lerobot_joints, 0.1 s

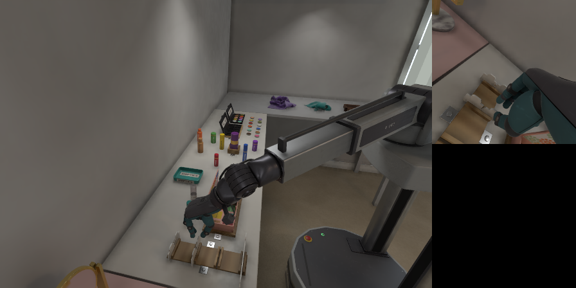R joints -36 80 231 -28 -53 50, 727 428 849, 0 0 -100, 100 -3 0, 14, tips 15 33 122, 23 61 123, 6 62 123, -8 31 78, -18 32 71. Torso joints 670. Base. Camera 602 887 1391, 15 -88 -46, -98 -18 2
{"j1.pos": -36.3, "j2.pos": 80.3, "j3.pos": 231.5, "j4.pos": -27.6, "j5.pos": -52.9, "j6.pos": 49.8, "grip.pos": 15, "thumb_x.pos": 14.8, "thumb_y.pos": 32.8, "thumb_z.pos": 121.7, "index_x.pos": 23.3, "index_y.pos": 61.5, "index_z.pos": 122.7, "middle_x.pos": 6.1, "middle_y.pos": 62.2, "middle_z.pos": 123.2, "ring_x.pos": -8.4, "ring_y.pos": 31.4, "ring_z.pos": 78.3, "little_x.pos": -18.4, "little_y.pos": 32.4, "little_z.pos": 70.7, "t1.pos": 670.5, "forward.pos": 0.0, "left.pos": 0.0, "turn_left.pos": 0.0}

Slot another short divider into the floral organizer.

{"j1.pos": -36.2, "j2.pos": 79.5, "j3.pos": 233.9, "j4.pos": -27.9, "j5.pos": -52.3, "j6.pos": 50.4, "grip.pos": 15, "thumb_x.pos": 14.7, "thumb_y.pos": 32.5, "thumb_z.pos": 121.8, "index_x.pos": 23.3, "index_y.pos": 61.7, "index_z.pos": 122.3, "middle_x.pos": 6.0, "middle_y.pos": 62.1, "middle_z.pos": 123.3, "ring_x.pos": -8.5, "ring_y.pos": 31.5, "ring_z.pos": 77.4, "little_x.pos": -18.0, "little_y.pos": 32.7, "little_z.pos": 71.2, "t1.pos": 670.4, "forward.pos": 0.0, "left.pos": 0.2, "turn_left.pos": 0.0}
